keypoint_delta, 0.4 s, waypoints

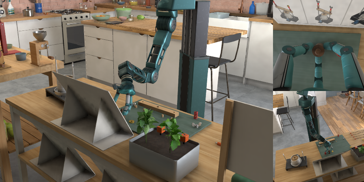R -71 659 1495, -17 92 -36, -36 28 89, 31, tips 0 -24 152, 20 12 153, -21 12 153. Base. Camera 713, 0 34 94, 100 0 0

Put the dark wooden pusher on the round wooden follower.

R500500500493506517507495483t500510496i486492493m513492494 B500500500
